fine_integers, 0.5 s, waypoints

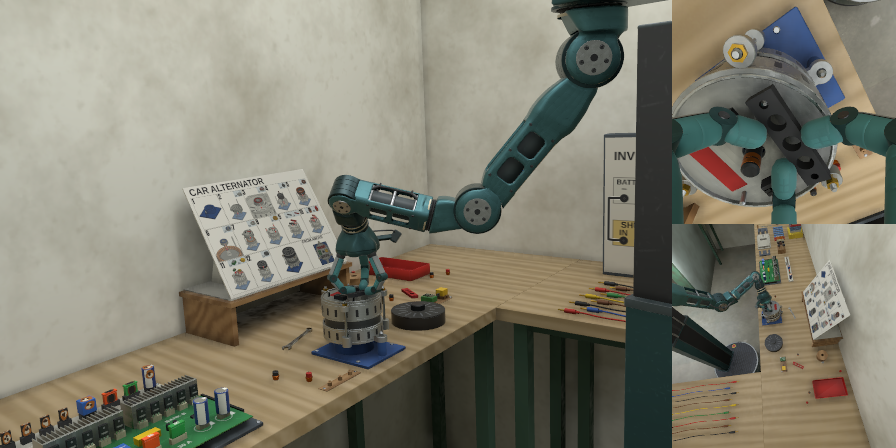R 463 268 138, -2 0 -100, -65 76 1, 27, tips 0 -23 135, 19 11 136, -18 10 135. Base. Camera -660 1122 552, 80 -57 -18, -59 -81 -6
46277,26823,13793,10747,-29282,-91,2716,0,-2272,13538,1946,1124,13561,-1771,1023,13480,0,0,0

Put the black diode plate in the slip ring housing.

46246,26850,13138,10778,-29290,-87,1126,0,-2042,13487,1455,829,13371,-1443,807,13373,-15,0,-1
